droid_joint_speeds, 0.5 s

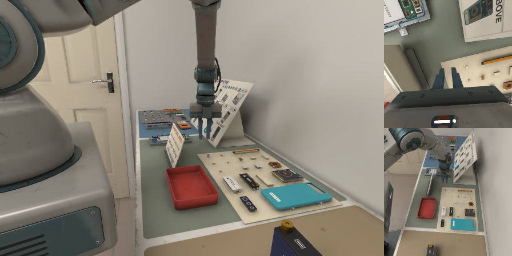R joints -7 53 28 97 -36 39 -12, 542 245 80, 0 1 -100, 91 -41 0, 17. Torso joints 599. Base. Camera 148 -350 323, 48 83 -29, 87 -49 1

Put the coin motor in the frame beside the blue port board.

[0.09, 0.04, -0.01, 0.08, -0.10, -0.10, -0.23, 0.84, 0.000, 0.000, 0.000, 0.000]
